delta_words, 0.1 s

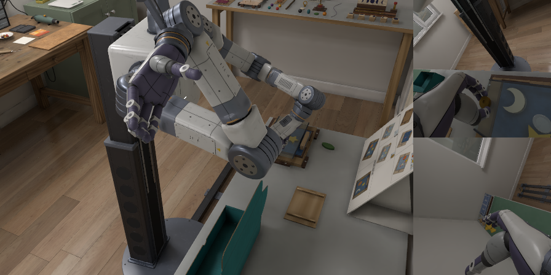R -70 296 498, 39 -5 -92, -77 53 -36, 96, tips 15 -12 123, 21 106 124, 4 106 125, -13 107 122, -28 104 102. L 239 887 1140, 0 100 0, 95 0 32, 20, tips 15 -29 124, 23 -64 125, 6 -63 125, -10 -43 56, -22 -42 51. Base. Camera 940, -2 59 81, 100 3 0

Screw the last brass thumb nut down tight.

R left 1 up 1 away 1 tipaway 0 L right 0 ccw 27 open 4t500503500i500497500m500497500r500501500l500500500 B500500500
